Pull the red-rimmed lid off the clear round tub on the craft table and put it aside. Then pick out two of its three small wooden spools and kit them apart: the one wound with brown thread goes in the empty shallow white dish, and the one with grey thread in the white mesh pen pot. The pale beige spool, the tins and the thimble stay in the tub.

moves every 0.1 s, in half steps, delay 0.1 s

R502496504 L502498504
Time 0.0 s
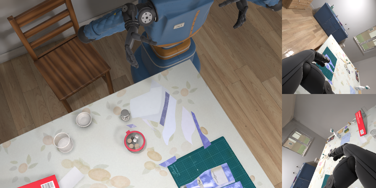C565 R496789432573506432433524430096t517487622i529606624m506607625r482607621e422833489 L591789482432512427430458558096t517513622i529394624m506393625r482393621e662823531

Lt500501499i500498499
Lt500508497i501491496m500495498r500498499
Lt500515492i502484491m500490494r499492495
Lt500519489i502479486m500482488r498485490
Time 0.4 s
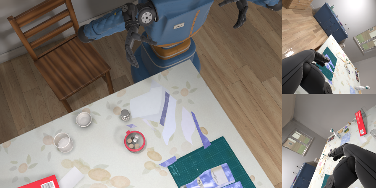C565 R496789432573506432433524430096t517487622i529606624m506607625r482607621e422832489 L591789482432512427430458558096t517521619i530387621m506388622r482390619e662823531

Lt500516488i502483487m500482486r498483488
Lr499489492
Lt500505495i501496494m500493494r499492494
Lr499494495
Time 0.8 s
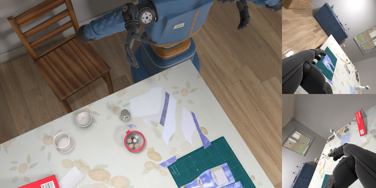C565 R496789432573506432433524430096t517487622i529606624m506607625r482607621e422832489 L591789482432512427430458558096t517536607i532371608m506370608r480373608e662823531

Li500499499
Rt500499499i500502499 Lr500498498
Rt500492497i501509496m500505498r500502499
Rt500485493i502517490m500512493r499509495
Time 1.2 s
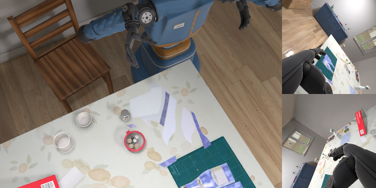C565 R496789432573506432433524430096t517485621i529607623m506608624r482607621e422832489 L591789482432512427430458558096t517537606i532370606m506369607r479369604e662823531

Rt500480487i502520487m500520486r498516490
Rt500484489i502516487m500514489r498517488
Ri501509490m500510491r499510492
Rt500496496m500506495r499507494
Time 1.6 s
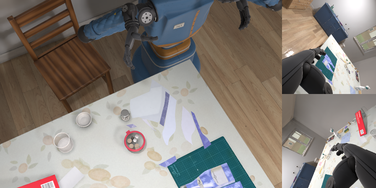C565 R496789432573506432433524430096t517466609i532628609m506627611r480625609e422832489 L591789482432512427430458558096t517537606i532370607m506369607r479369604e662823531

Rr499506495
hold
Rt500500499m500500501r500499500 Lt500500501i500502502m500501501r500501501
R498508496501498506500t500505504i499494506m500494506r501492507 L497510495497502499500t500494504i499507505m500506505r501507506e511510508
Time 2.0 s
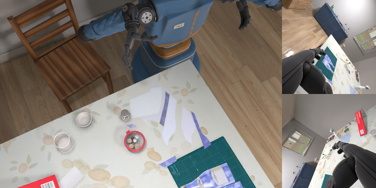C565 R496789432573506432433524430096t517463606i532630606m506631608r480630605e422832489 L591789482432512427430458558096t517537607i532370607m506369607r479369604e662823531

R495526485504496516500t500509508i499489509m500489509r501489509 L494528479495504498500t500491508i499507505m500511509r501511509e521522514
R493540472505494522500i500498501m500498500r500495504 L493550459492508497500t500491508i499506505m500505504r501505504e519550506
R493550463507494528500t500513507i500493503m500494502r500496503 L491568446488512495500t500495505i499504504m500505504r501505504e515578499
R494556461507492532500t500502502i500496503m500497503 L489578438487512496500t500498502i499505504m500503503
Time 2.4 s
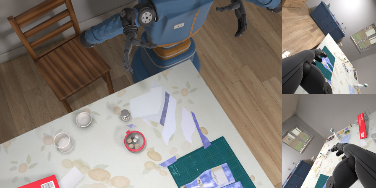C565 R494799426574521436432516428096t517474615i531622612m506624613r481621612e424841484 L589800473428510431433463565096t517527615i531378613m506377614r480378611e666833532

R493556463507492532500t500504503i500498502m500499501 L487580439485512496500t500496502i500504501m500503501
R493556463507494532500t500512506i500493503m500496501 L487580439484514495500t500501499i500502501m500502501
R493554463508492534500t500498499i500499501m500499501 L487580439486514494500t500498500i500503503m500504503r500504502
R493554463507492532500t500504501i500495503m500496503 L486580437487512496500t500501499i500500501m500500501r500500499
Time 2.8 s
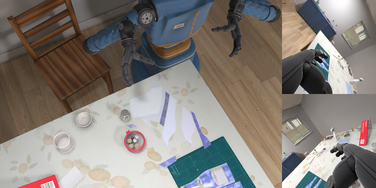C565 R492813417569543442435503424096t517482620i530616616m506619616r481619614e426849481 L586818459422505438439474575096t517525616i530382616m506381617r481381614e666853533

R492556462507494532500t500492496i500503500m500501501 L486580437487512496500r500499499e479588504
R494556461507494532500i500502499 L488580437487512496500r500498499
R494554462507492532500 L488580437487512496500i500499499
R493556463507492532500 L488580437487512496500
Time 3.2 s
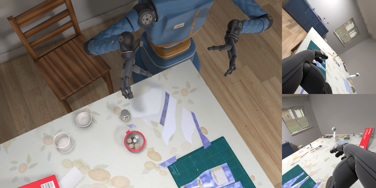C565 R491827407559563449440492420096t517475616i530618616m506620617r481619614e426851482 L582837444416503446446484583096t517525616i530382616m506380617r481380613e661869534

R493556463507492532500 L487578435487512496500
R494556462507492532500 L487578435487512496500e464546491
R494556462507494532500 L488578437487512496500e453550488
R494556462507494532500 L491566446487510497500e455542487
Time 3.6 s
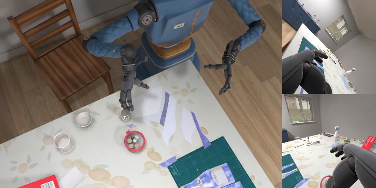C565 R489841398544579457449483416096t517474616i530618616m506620617r481619614e424842484 L579855429411501455455496589096t517525616i530381616m506380617r481380613e653880532

R493554463507492532500 L494546462490506498500e466524486
R493554463506492530500 L498524479495504498500e479508490
R494556462506492530500 Le490502494
R496556462507494532500 L502496499
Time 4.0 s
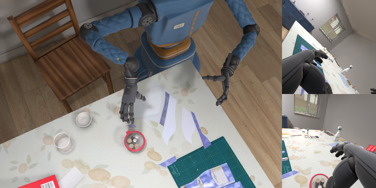C565 R486855389525590464459476412096t517474616i530618616m506620617r481619614e427820484 L578862424409500458458501591096t517525616i530381616m506380617r481380613e649883530

R497556463507494532500
R499556462506492530500
R498556461506492530500
R499552467505492529500
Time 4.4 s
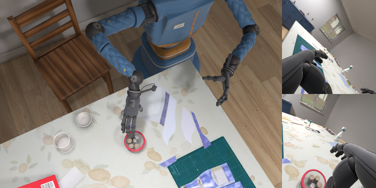C565 R485869380504596471471473408096t517474616i530618616m506620617r481619614e439810475 L578862423409500458458500591096t517525616i530381616m506380617r481380613e649884530

R501540475505494522500
R500522487502496513500
R501506497500498504500
R501496502
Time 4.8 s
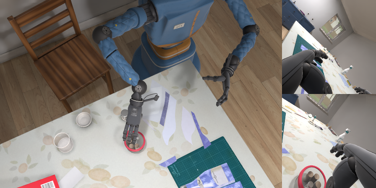C565 R484876376494596473477473407096t517474616i530618616m506620617r481619614e445809470 L578862423409500458458500591096t517525616i530381616m506380617r481380613e649884530

hold
hold
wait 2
R499492507 L500494504
hold
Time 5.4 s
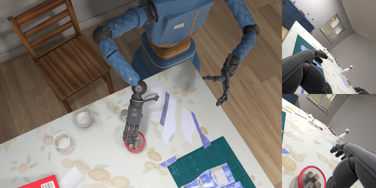C565 R484875376494596473477472407096t517474616i530618616m506620617r481619614e445809470 L578862424409500458458500591096t517525616i530381616m506380617r481380613e649884530

hold
hold
R499514494506502499500
R500534482516500496500
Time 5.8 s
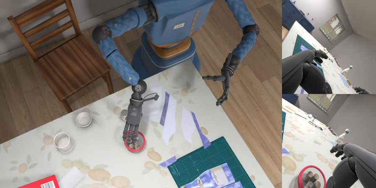C565 R484875376494596474477473406096t517474616i530618616m506620617r481619614e446809469 L578862424409500458458500591096t517525616i530381616m506380617r481380613e649884530

R499552471524500495500
R496562466526500494500
R499556471523500493500
R500546482517500494500
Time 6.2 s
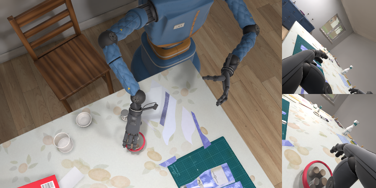C565 R484889370498600492476492403096t517474616i530618616m506620617r481619614e455813461 L578862424409500458458500591096t517525616i530381616m506380617r481380613e649884530

R500534491508500498500
R499526498
R501522502
R499520503
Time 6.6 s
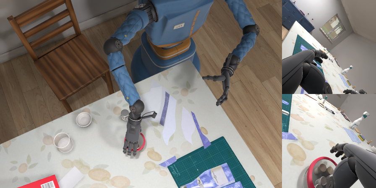C565 R484897368499600498476498403096t517474616i530618616m506620617r481619614e458817458 L578862424409500458458500591096t517525616i530381616m506380617r481380613e649884530

R499510503
R500500504
hold
Rt500501500i500499501m500497502r500497502
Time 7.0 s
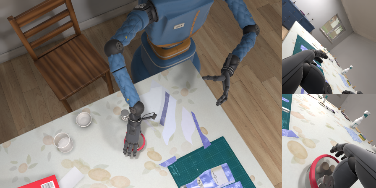C565 R484899368499600498476498403096t517474616i530618616m506620617r481619614e458818457 L578862424409500458458500591096t517525616i530381616m506380617r481380613e649884530

Rt500507503i499493505m500491506r501491506
Rt500511505i499489507m500487507r501488507
Rt500510505i499488507m500487505r501487505
Rt500504502i499488505m500487502r501487502
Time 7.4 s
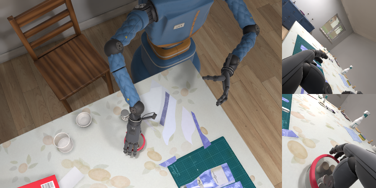C565 R484899368499600498476498403096t517482619i530610621m506609623r482609620e458818457 L578862424409500458458500591096t517525616i530381616m506380617r481380613e649884530

Rt500494497i499493503m500495501r501490500
Rt500506501i499492503m500495501
Rt500517504i499492502m500496500r500498500
Rt500523505i499489503m500495500
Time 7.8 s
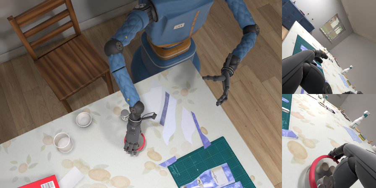C565 R484899367500600498476498403096t517481619i529605624m506603625r483597621e458818457 L578862424409500458458500591096t517525616i530381616m506380617r481380613e649884530

Rt500519504r500496501
Rt499515503i499487504m500491501r500494501
Ri499486504
Ri499486504
hold
R500500504
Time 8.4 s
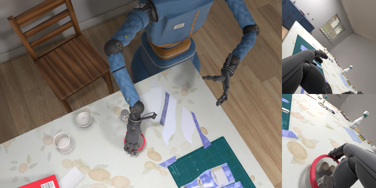C565 R484899367500600497476497403096t517485620i529606623m506605624r483598621e458818457 L578862424409500458458500591096t517525616i530381616m506380617r481380613e649884530

R500498504 Li500501500m500501500r500501501
R500488504
R503476505
R509460509 L500496504
R518446513
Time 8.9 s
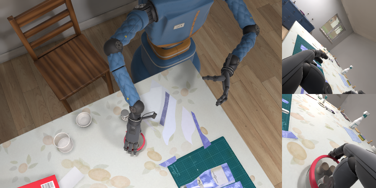C565 R484895368500600498476498403096t517484620i529606624m506605624r483598621e458816459 L578862424409500458458500591096t517525616i530383616m506381617r481381614e649884530

R525432519t499516503i500488503
R534422523
R542424530
R553434538
